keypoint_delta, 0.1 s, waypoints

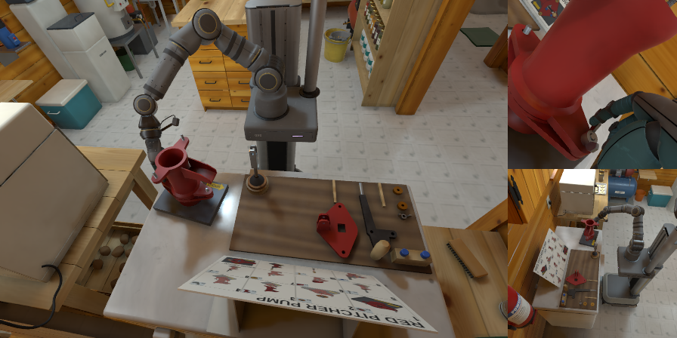R -359 614 515, 1 100 -5, 5 -5 -100, 50, tips 13 -4 105, 18 82 106, 5 36 62. Base. Camera 722, -7 78 63, 100 9 0

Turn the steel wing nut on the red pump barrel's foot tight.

R495500498499500507496499494i489514492m500500500 B500500500
